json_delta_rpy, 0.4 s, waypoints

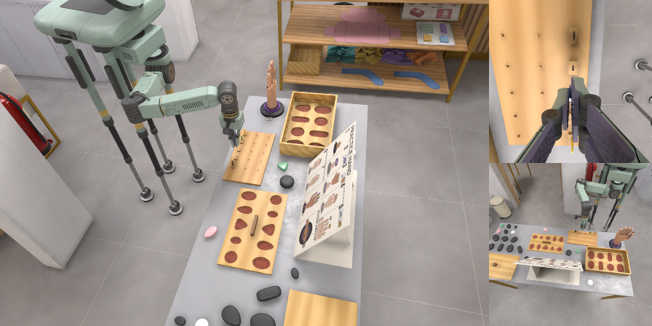R 704 -185 100, 1 0 -100, -98 -20 -1, 1. Base. Camera 1274 -1027 1125, -36 55 -75, 89 44 -10

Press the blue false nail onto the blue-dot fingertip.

{"arm": {"position": {"x": -1.9, "y": 121.7, "z": 80.8}, "rotation": {"roll": 0.0, "pitch": 1.0, "yaw": 0.5}, "grip": 0.00}, "base": {"forward": 0.0, "left": -0.1, "turn_left": 0.0}}
